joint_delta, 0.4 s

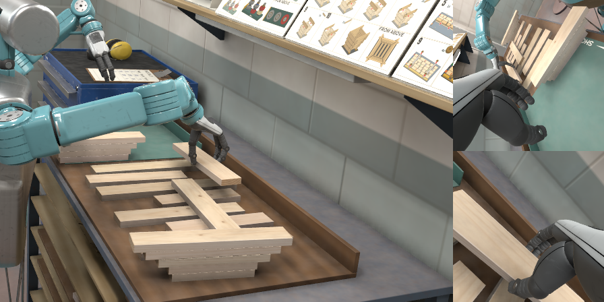R joints 120 12 -107 82 73 -65 72, 634 -18 86, 0 0 -100, 100 7 0, 51, tips 16 13 125, 21 80 125, 3 80 125. L joints 83 72 -28 82 113 -106 -77, 478 444 215, 34 0 -94, 0 100 0, 40, tips 15 -19 124, 21 -74 125, 4 -75 125. Torso joints 203. Base. Camera -123 -1660 696, 42 85 -31, 90 -42 10

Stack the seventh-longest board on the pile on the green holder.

R535500538551548516412485t503539489i500473494m501484496 L504499501499500497502501t500500500i500500500m500500500 T498 B500500500
